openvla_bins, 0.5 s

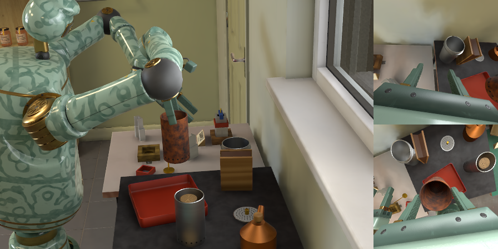R -37 -29 1603, 23 90 37, -6 40 -91, 76. L 14 -33 1824, 72 68 14, -20 40 -89, 61. Base. Camera 885, -5 -92 -40

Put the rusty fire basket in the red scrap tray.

106 204 145 129 128 129 153 128 128 128 128 128 128 142 128 128 128
